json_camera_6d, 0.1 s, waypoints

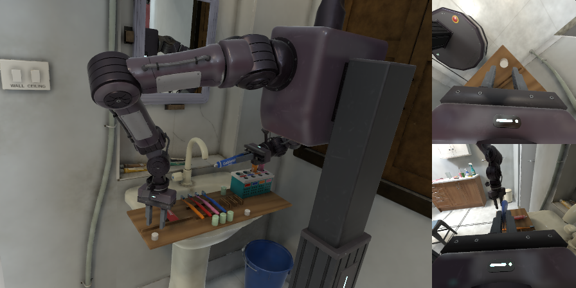R 82 57 1104, -84 21 -50, -54 -30 78, 8. L -193 253 931, -11 94 31, -96 -19 22, 36. Base. Camera 623, 11 -94 -31
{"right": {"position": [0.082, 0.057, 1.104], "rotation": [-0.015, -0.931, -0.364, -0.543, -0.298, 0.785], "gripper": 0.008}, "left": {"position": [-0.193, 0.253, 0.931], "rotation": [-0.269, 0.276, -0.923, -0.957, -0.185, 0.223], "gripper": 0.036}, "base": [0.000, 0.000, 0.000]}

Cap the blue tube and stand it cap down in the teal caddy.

{"right": {"position": [0.099, 0.054, 1.109], "rotation": [0.205, -0.844, -0.495, -0.515, -0.523, 0.679], "gripper": 0.006}, "left": {"position": [-0.194, 0.253, 0.931], "rotation": [-0.272, 0.280, -0.921, -0.956, -0.184, 0.227], "gripper": 0.036}, "base": [0.000, 0.000, -0.001]}
